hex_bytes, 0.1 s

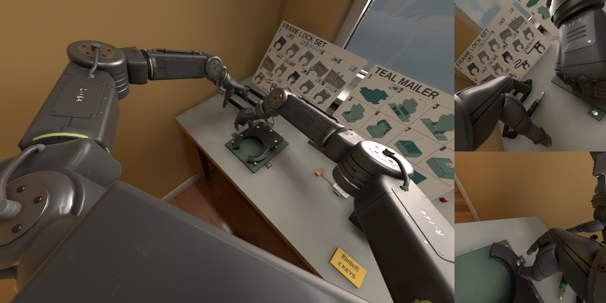R 61 519 433, -9 100 -3, -91 -7 41, 16, tips 13 19 105, 13 58 106, 5 37 63, -8 34 55, -18 32 50. L 33 476 548, 0 100 0, -90 0 -44, 81, tips 13 11 103, 20 -89 104, 6 -90 105, -9 -33 55, -18 -33 50. Base. Camera 1367, 0 84 54, 100 0 0

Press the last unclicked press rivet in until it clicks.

80980181580A80D7CDD778007BC8147FA84C81380080080080280880D800800800800800800800800800000800800800800800800800800800800800800800800800800800800
